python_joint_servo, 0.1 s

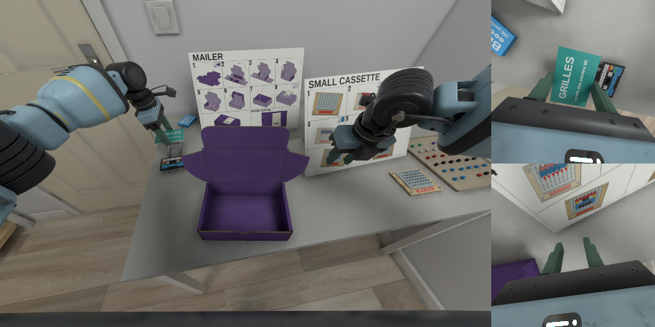R joints 138 54 -103 114 -95 79 -119, 527 -259 118, 25 -1 -97, 0 -100 1, 38. L joints 119 27 -84 44 94 -86 -61, 698 282 70, 4 -18 -98, -98 -22 0, 69. Torso joints 332. Base. Camera 217 0 450, 67 0 -75, 0 -100 0
right.servo_j([2.410, 0.940, -1.805, 1.992, -1.656, 1.380, -2.085])
right.gripper.move(0.038)
left.servo_j([2.079, 0.474, -1.464, 0.765, 1.638, -1.506, -1.070])
left.gripper.move(0.069)
torso.move(0.332)
base.move(0.000, 0.000, 0.000)

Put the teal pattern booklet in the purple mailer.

right.servo_j([2.411, 0.939, -1.804, 1.993, -1.656, 1.381, -2.083])
left.servo_j([2.082, 0.516, -1.460, 0.842, 1.636, -1.509, -1.016])
left.gripper.move(0.066)
